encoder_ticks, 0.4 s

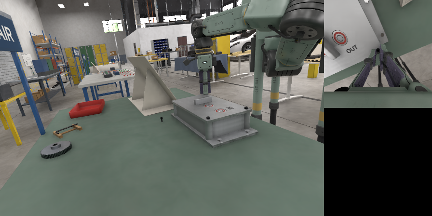R joints -30 111 67 134 59 91 -59, 444 -216 953, 0 0 -100, -76 -65 0, 8. Torso joints 615. Base. Camera 1068 248 1139, -60 -74 -30, -75 65 -12
1712,3315,2813,3567,2722,3078,1376,8,615,0,0,2048

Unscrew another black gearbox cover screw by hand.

1726,3316,2817,3561,2724,3079,749,0,615,0,0,2048
